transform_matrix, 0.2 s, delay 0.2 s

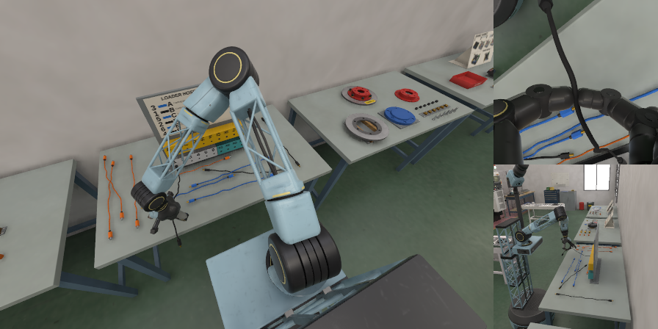R 467 330 90, 16 -4 -99, 62 78 7, 0, tips 0 -14 157, 30 102 173, 0 10 160, -30 102 173. Base. Camera 9 172 914, 57 -25 -78, -41 -91 0
matrix: -0.771 0.616 0.161 0.467 0.619 0.784 -0.039 0.330 -0.150 0.070 -0.986 0.090; gripper: 0.000; thumb: 0.000 -0.014 0.157; index: 0.030 0.102 0.173; middle: 0.000 0.010 0.160; ring: -0.030 0.102 0.173
base: 0.000 0.000 0.000

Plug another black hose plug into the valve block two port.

matrix: -0.385 0.915 0.117 0.496 0.911 0.397 -0.113 0.383 -0.150 0.063 -0.987 0.104; thumb: 0.000 0.007 0.144; index: 0.030 0.097 0.176; middle: 0.000 -0.021 0.137; ring: -0.030 0.095 0.176
